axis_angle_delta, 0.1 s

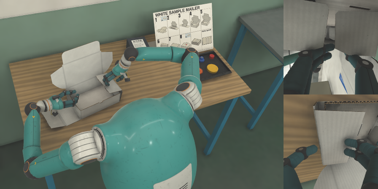R 483 -125 896, 23 30 -92, -10 95 29, 55, tips 0 -36 134, 12 36 135, -12 35 135. L 490 85 884, 8 -97 -21, 99 9 -6, 23, tips 0 38 152, 12 0 143, -12 -5 145. Base. Camera -516 472 2123, 52 -42 -75, -54 -83 10

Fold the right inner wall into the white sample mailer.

right position: 0.1 0.0 -0.1; rotation: -0.79 0.58 0.18 0.1; index: 0.0 0.0 0.0; middle: 0.0 0.0 0.0
left position: -0.1 0.1 -1.2; rotation: -0.21 0.97 0.09 1.4; gripper: 2.5; thumb: 0.0 0.3 0.0; index: 0.0 0.2 -0.2; middle: 0.0 0.0 0.0
base: 0.0 0.0 0.0
